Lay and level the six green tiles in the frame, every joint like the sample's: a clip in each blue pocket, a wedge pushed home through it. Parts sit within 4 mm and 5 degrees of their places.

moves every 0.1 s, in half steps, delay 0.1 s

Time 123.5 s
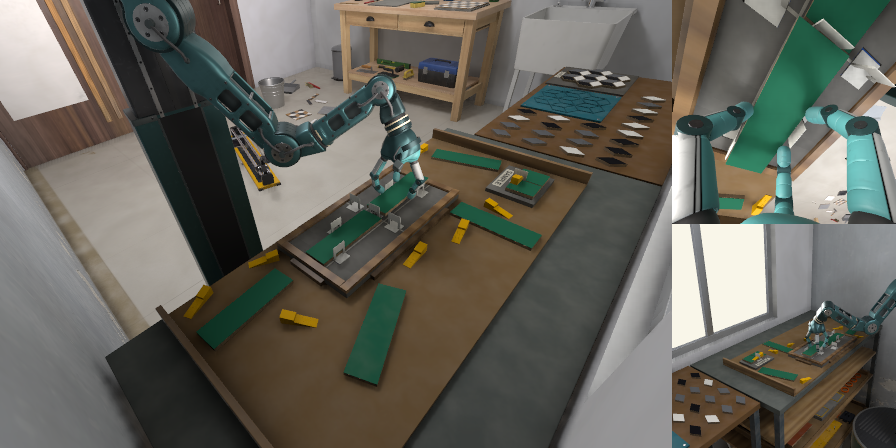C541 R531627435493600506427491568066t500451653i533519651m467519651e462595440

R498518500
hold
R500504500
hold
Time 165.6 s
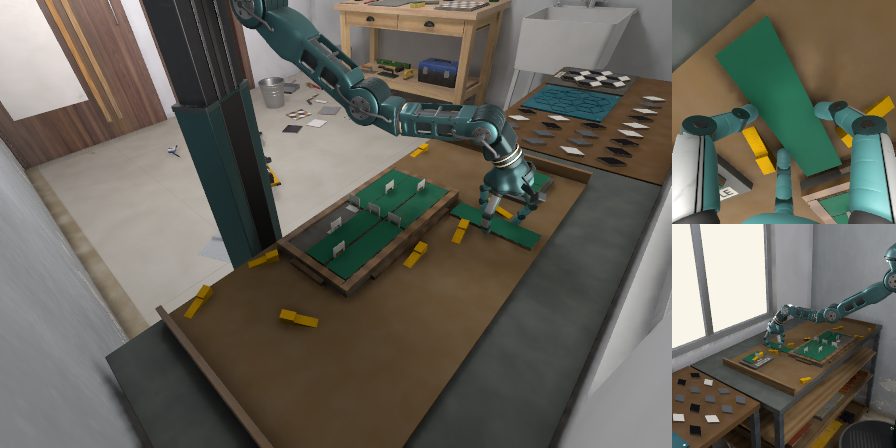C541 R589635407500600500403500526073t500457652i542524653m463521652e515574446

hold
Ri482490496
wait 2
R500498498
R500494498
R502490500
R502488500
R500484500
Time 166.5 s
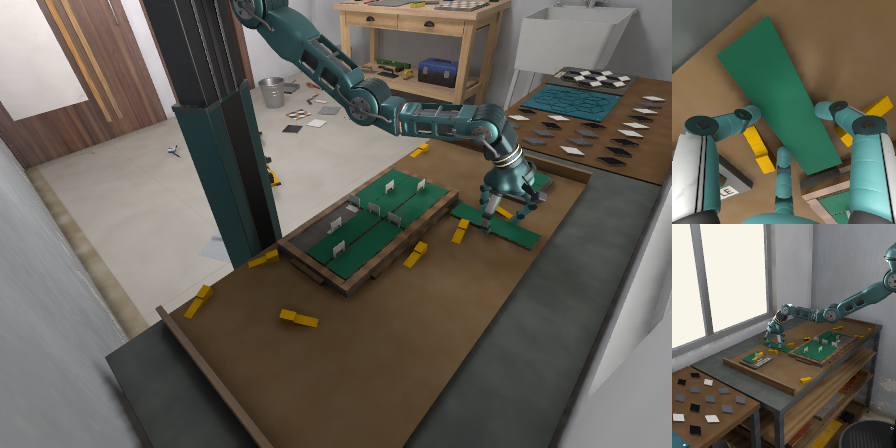C541 R589635407500600500404500526067t500461652i542524653m467519652e515574445

R500478500500494500500
R502468498500482500500
R504456496500466500500
R505448493500448500500
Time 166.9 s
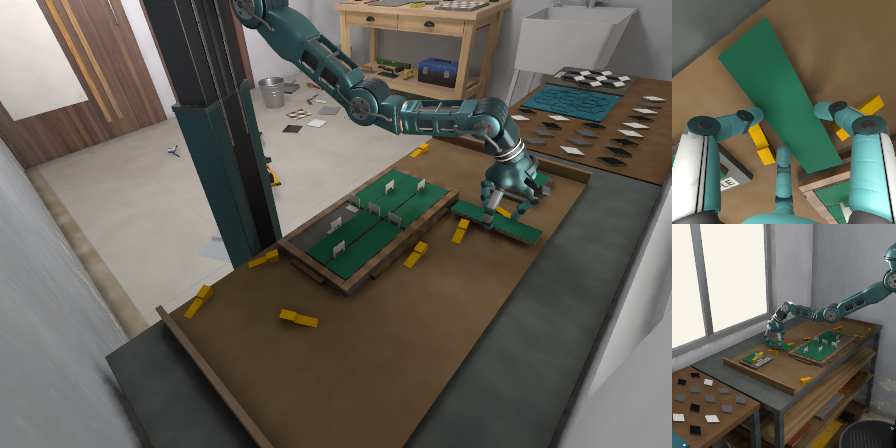C541 R589631407500600500402500521065t500463652i542524652m467519652e515574445

R503446490498436500500
R497450484498430498500
R486458483495428494500
R476470482493428493500
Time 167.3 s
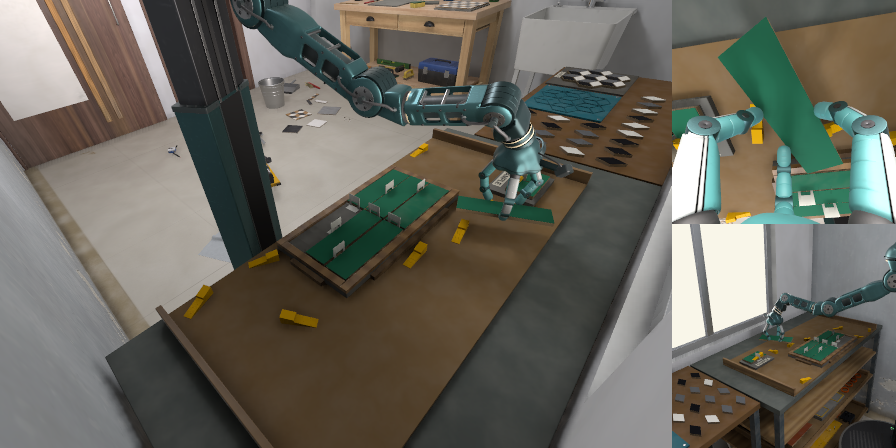C541 R589621405500600499402500479065t500463652i542524652m467519652e517566439

R470482483489430491500
R468488479487430491500
R468494479485430491500
R468496479483430494500
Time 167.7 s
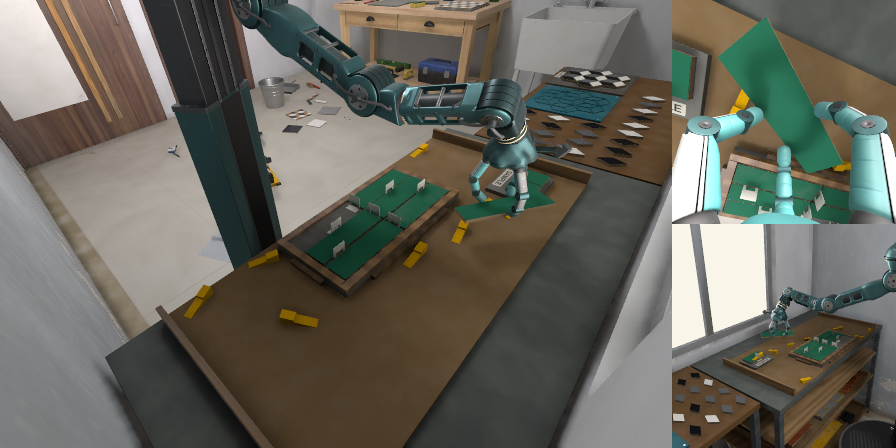C541 R584616401508599494425502434065t500463652i542524652m467519652e514564434

R470500477481430494500
R476502474477432494500
R481504468473434492500
R487500463469436493500
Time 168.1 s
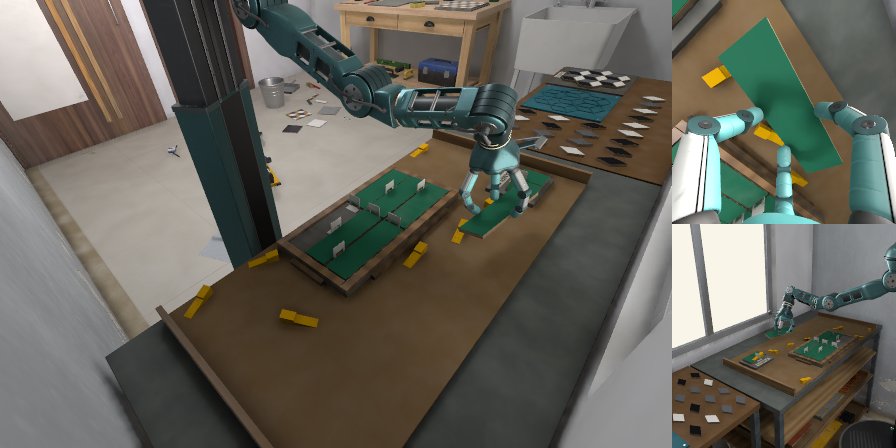C541 R578617396518598487465494406065t500463652i542524652m467519652e512563430

R492492457465436493500
R496480452461438496500
R497472448462438500500
R499468444460440504500
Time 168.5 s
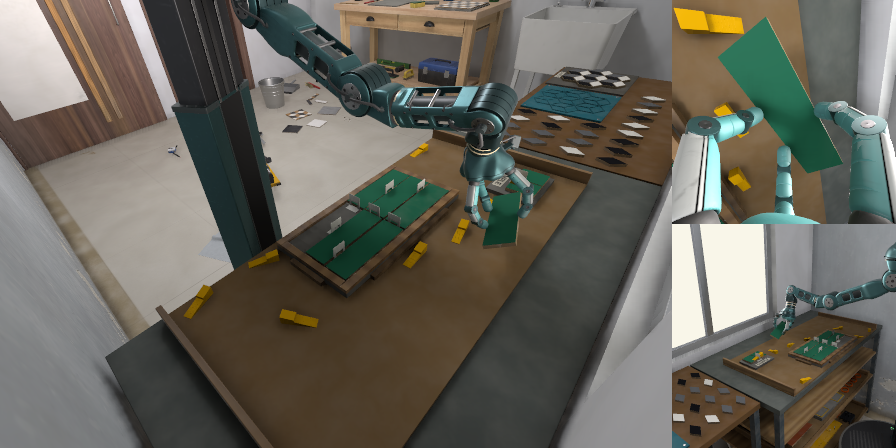C541 R577615387531592476508472404065t500463652i542524652m467519652e512561429

R495468442459442508500
R491470443457442510500
R483474447459442516500
R471478452462444524500
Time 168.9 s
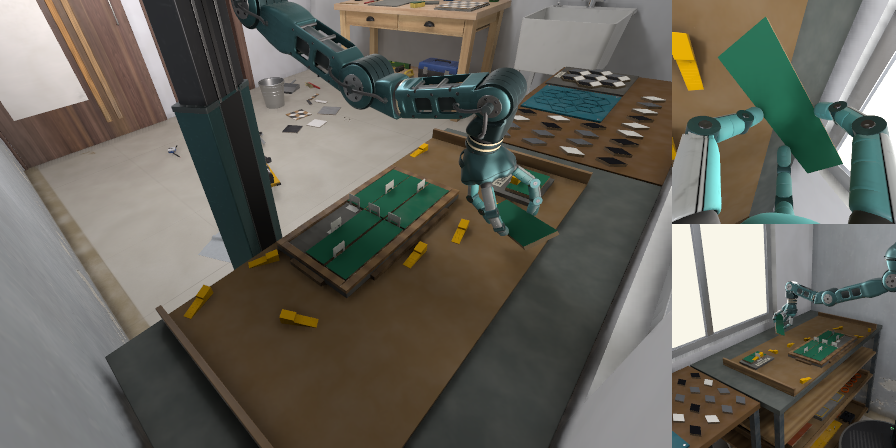C541 R576609375540585465547449428065t500463652i542524652m468519652e513557427

R458486462469444531500
R447498473479444538500
R438510482488444543500
R431518488494444545500
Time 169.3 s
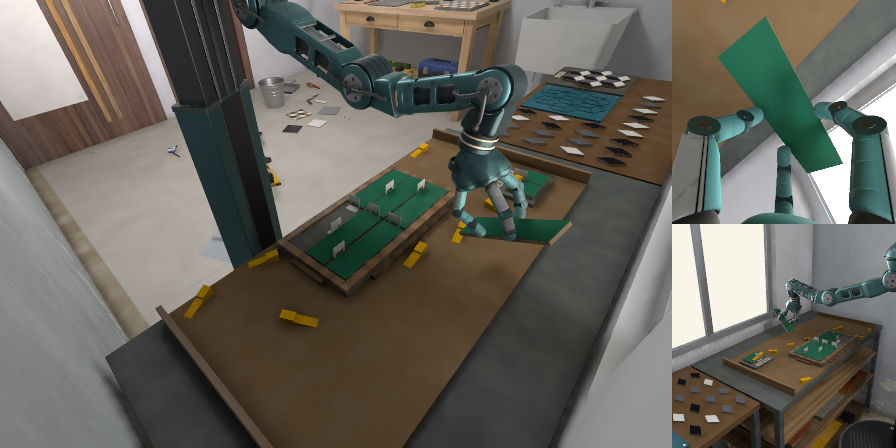C541 R568607366537585463579450466065t500463652i542524652m468519652e513557427

R425524495502444544500
R422526501508444543500
R417526510510442541500
R409526518511438537500
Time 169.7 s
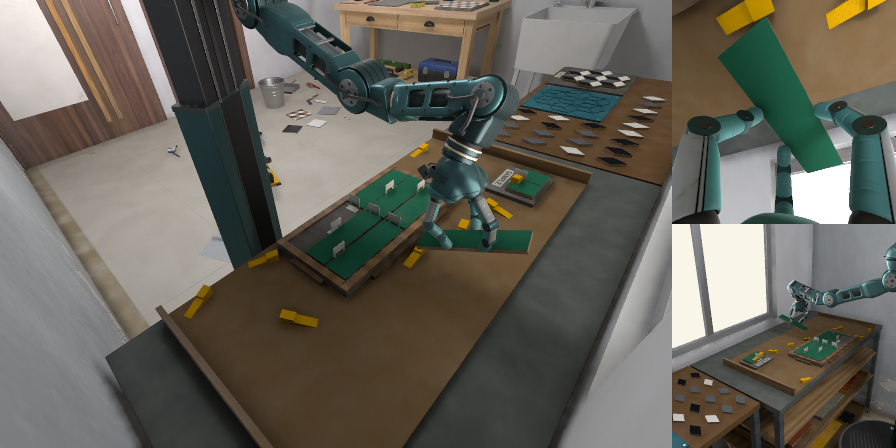C541 R553612365522594475597478502065t500463652i542524652m468519652e510560426

R402524531513438529500
R398518544510440523500
R393514554508442517500
R390508566507442513500
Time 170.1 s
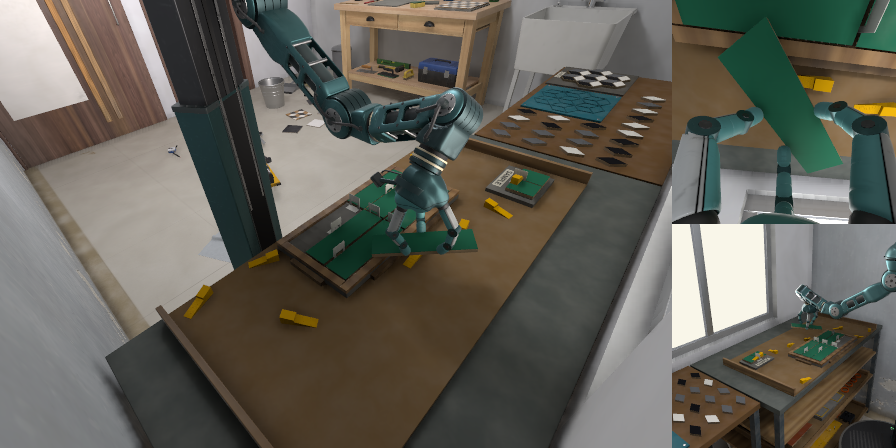C541 R533617371508599489590497543065t500463652i542524652m468519652e501577431

R389504577507440511500
R389502585507440509500
R393500586505440508500
R399500584503440506500
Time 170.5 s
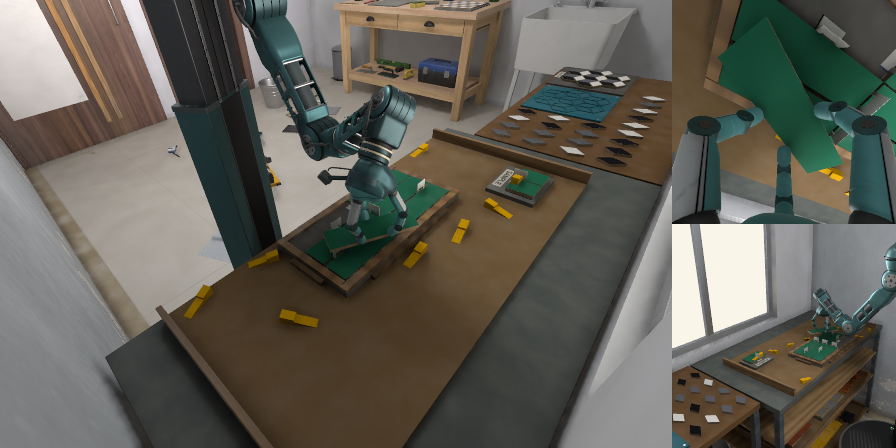C541 R510618386503600496565501576065t500463652i542524652m468519652e484596445

R411500577502444504500
R431498563500454502500
R454498544500466500500
R478498522500482500500
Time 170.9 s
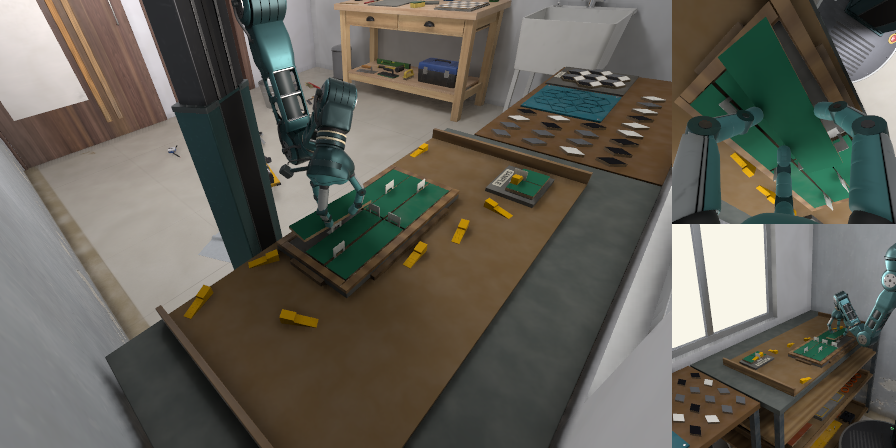C541 R491618402502600498532502595065t500463652i542524652m468519652e469606460

R493498507
hold
hold
hold
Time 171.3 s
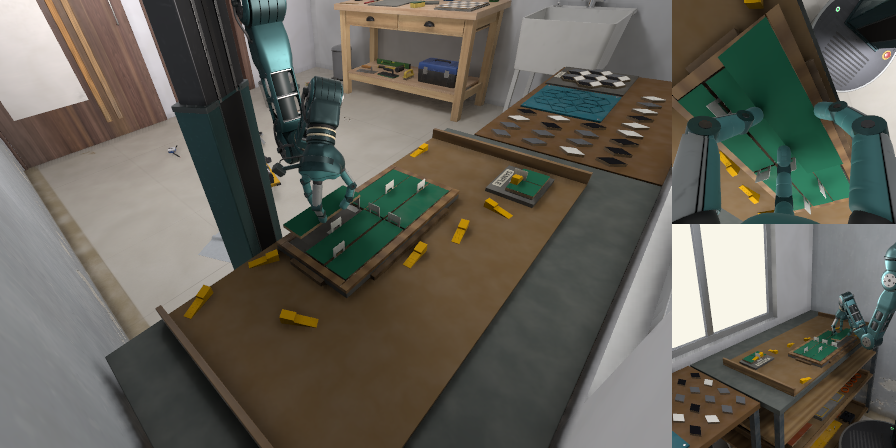C541 R488618404502600498524502597065t500463652i542524652m468519652e466607463

hold
hold
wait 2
R500506500
R500514498502502502500
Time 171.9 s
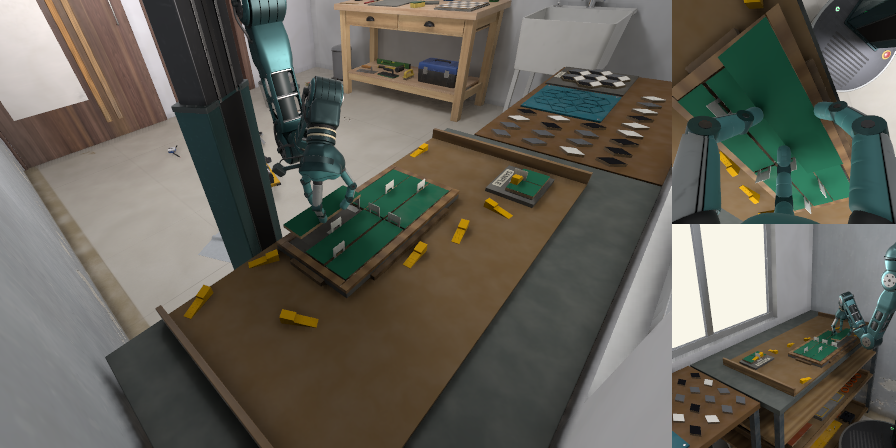C541 R488618404502600498524502597065t500463652i542524652m468519652e466607463

R500520500
R502520500500502500500
R502520500
R504520500
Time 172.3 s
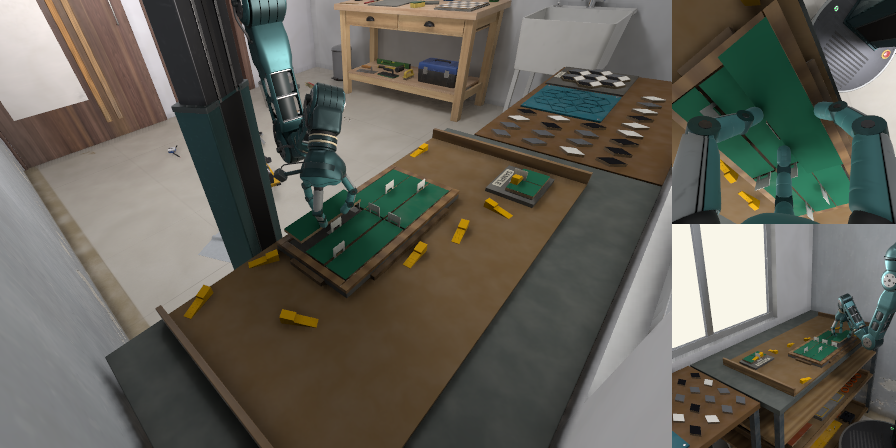C541 R488622404501600498526501597065t500463652i542524652m468519652e465608465

R504520500
R506520499
R504520500
R500520500
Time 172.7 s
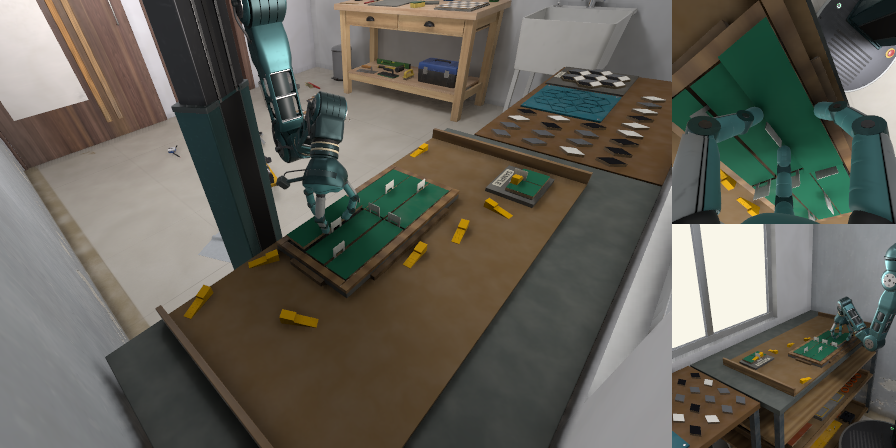C541 R489627404501600498526501597065t500463652i542524652m468519652e464608467

R500512500
hold
hold
Rt500503499i484491497m506496498
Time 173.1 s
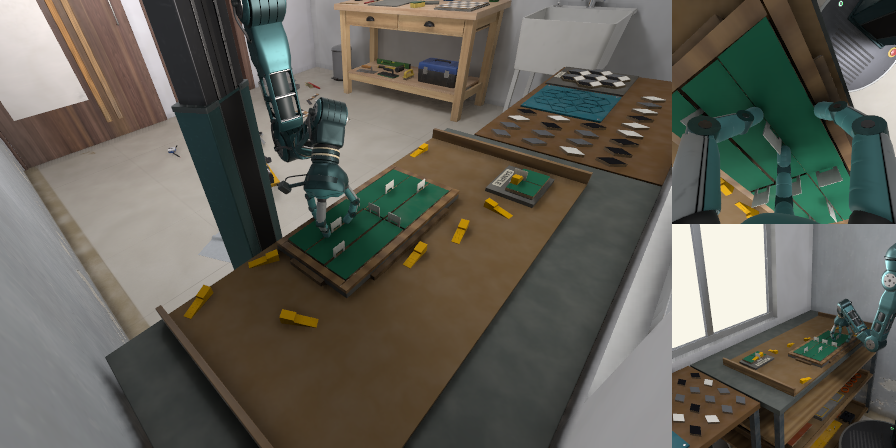C541 R489629404502600498526501597065t500463652i542524652m468519651e463608468

R500500500t500495500i492496499m498501500
Rt500486501i501501500m489506501
R500496500t500484501i504502500m486508501
R502492500i505503500m486508501
R500486500i504502500
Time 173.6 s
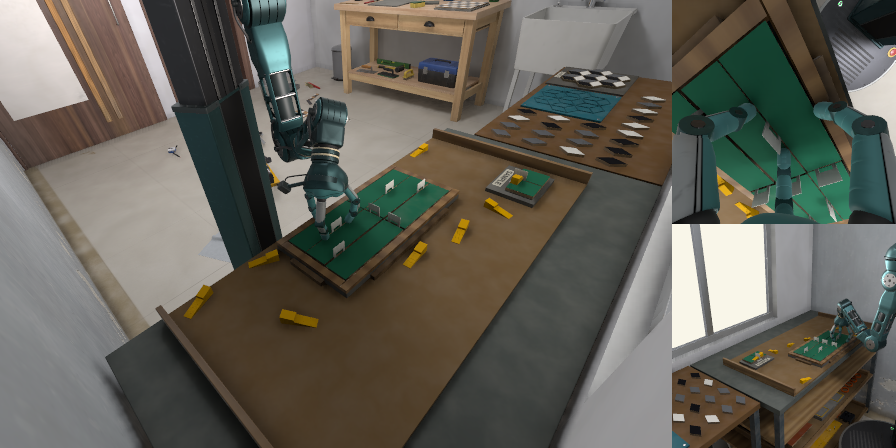C541 R489629404502600498526501597079t500452652i542525652m460523652e463608468

R500474500m498501500
R500464500
R500456500
R500458500
